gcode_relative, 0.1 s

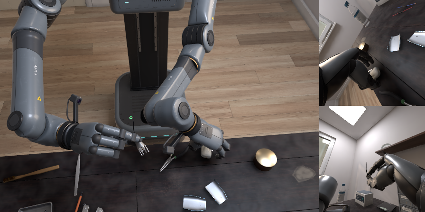R 762 -71 271, 19 94 -27, 52 14 84, 1, tips 16 34 123, 24 58 125, 6 45 63, -14 43 56. L 671 136 34, -19 6 -98, -31 -95 0, 58, tips 17 -10 124, 27 -84 125, 6 -84 125, -13 -40 67. Camera 1082 -44 806, -61 6 -79, 9 100 0

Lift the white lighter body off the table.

T1 G91 G1 X0.0 Y0.0 Z0.0 A0.0 B0.0 C0.0 S0.3
T2 G91 G1 X0.1 Y0.0 Z-2.3 A0.0 B0.0 C0.0 S58.1
